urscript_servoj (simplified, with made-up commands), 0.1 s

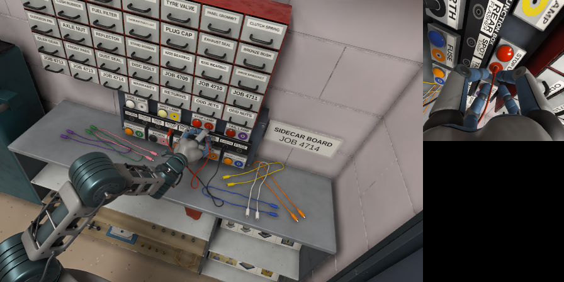R joints -74 106 40 100 -29 -42 -2, 724 -68 921, 98 -18 -6, 0 -34 94, 34, tips 0 -26 157, 20 0 157, 0 27 157, -20 0 158. Torso joints 439. Base. Camera -17 -232 1644, 70 12 -70, 30 -94 14
servoj([-1.2934, 1.8438, 0.7028, 1.7378, -0.5021, -0.7357, -0.0359])
rq_move(201)
set_thumb([0.000, -0.026, 0.157])
set_index([0.020, 0.000, 0.157])
set_middle([0.000, 0.027, 0.157])
set_ring([-0.020, 0.000, 0.158])
set_torso([0.439])
set_base([0.000, 0.000, 0.0000])

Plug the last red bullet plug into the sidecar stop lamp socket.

servoj([-1.2923, 1.8434, 0.7040, 1.7368, -0.5023, -0.7341, -0.0367])
set_thumb([0.000, -0.027, 0.157])
set_index([0.020, 0.000, 0.158])
set_base([-0.039, 0.000, 0.0013])
